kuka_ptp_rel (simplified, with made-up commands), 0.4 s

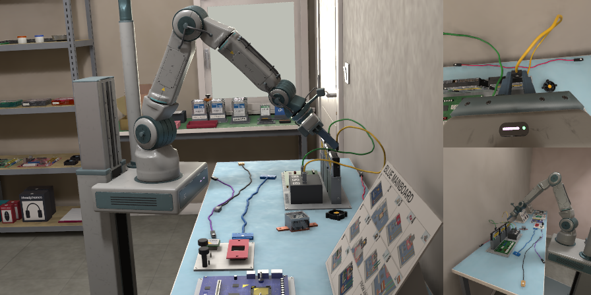R joints 20 21 22 117 18 1 -31, 641 17 193, 67 12 -73, 18 -98 1, 21. Torso joints 540. Base. Camera 754 -1696 571, -26 94 -22, 97 25 -5

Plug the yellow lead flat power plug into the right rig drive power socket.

PTP_REL {A1 -0.69, A2 1.30, A3 -0.57, A4 0.21, A5 -0.17, A6 -1.08, A7 -0.09}
GRIP(0.0)
